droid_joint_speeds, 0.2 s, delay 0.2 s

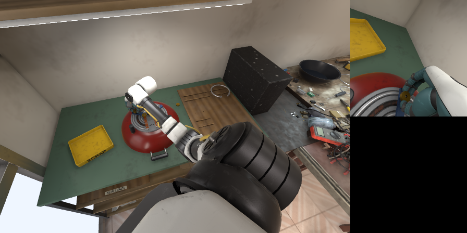R joints 21 20 91 26 -76 -10, 543 -337 132, 0 -1 -100, 98 18 -1, 17, tips 15 30 124, 24 62 125, 7 62 124, -10 42 56, -22 42 51. Torso joints 455. Base. Head -51 51. Camera 39 -64 732, 40 -49 -78, -78 -63 0

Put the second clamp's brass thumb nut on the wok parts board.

[0.76, -0.01, -1.11, 0.65, -0.86, -2.08, 0.98, 0.000, 0.000, 0.000, 0.000, 0.000, 0.000, 0.000, 0.000, 0.000, 0.000, 0.000, 0.000, 0.000, 0.000, 0.000, 0.000, 0.000, 0.000, 0.00, 0.00, 0.00]
